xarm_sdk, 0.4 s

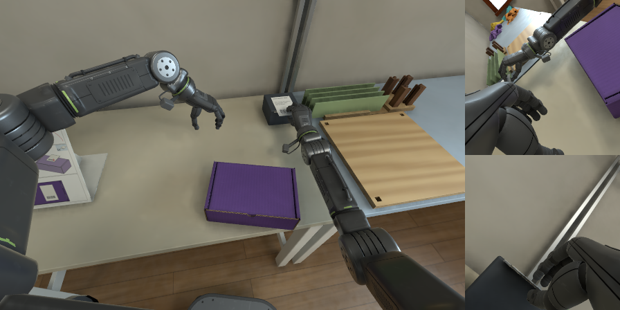R 739 -145 898, 82 20 -53, 52 12 85, 12, tips 13 26 104, 18 51 106, 4 51 105, -10 49 102, -23 50 92. L 571 125 968, -1 5 -100, -26 96 5, 48, tips 12 -9 105, 18 -69 105, 4 -70 105, -10 -70 102, -23 -72 92. Base. Head 5 50. Camera 131 8 1378, 63 6 -77, 10 -100 0
right.set_servo_cartesian([738.8, -144.7, 898.2, 122.1, -0.1, 103.5])
right.set_gripper_position(130)
right.move_thumb(12.9, 26.2, 104.5)
right.move_index(17.7, 51.2, 105.5)
right.move_middle(3.6, 51.0, 105.4)
right.move_ring(-10.2, 48.8, 102.3)
right.move_little(-23.3, 50.3, 91.6)
left.set_servo_cartesian([570.8, 125.0, 967.9, 177.2, 0.0, -165.0])
left.set_gripper_position(504)
left.move_thumb(12.5, -8.9, 104.7)
left.move_index(17.8, -69.0, 105.3)
left.move_middle(3.5, -69.6, 105.4)
left.move_ring(-10.5, -70.4, 102.0)
left.move_little(-22.7, -71.5, 91.9)
base.move(0.0, 0.0, 0.0)
head.move(5.5, 50.4)

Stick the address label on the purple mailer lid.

right.set_servo_cartesian([738.7, -144.9, 898.0, 122.1, -0.1, 103.5])
right.set_gripper_position(0)
right.move_thumb(12.9, 32.2, 104.4)
right.move_index(17.7, 42.0, 105.5)
right.move_middle(3.6, 42.5, 105.4)
right.move_ring(-10.2, 42.5, 102.3)
right.move_little(-23.3, 44.2, 91.6)
left.set_servo_cartesian([570.6, 124.7, 967.9, 177.2, 0.0, -165.0])
left.set_gripper_position(501)
left.move_thumb(12.5, -9.0, 103.8)
left.move_index(17.8, -69.2, 105.4)
left.move_middle(3.5, -69.2, 105.5)
left.move_ring(-10.5, -70.2, 102.0)
left.move_little(-22.7, -71.5, 92.0)
base.move(0.1, 0.0, 0.0)
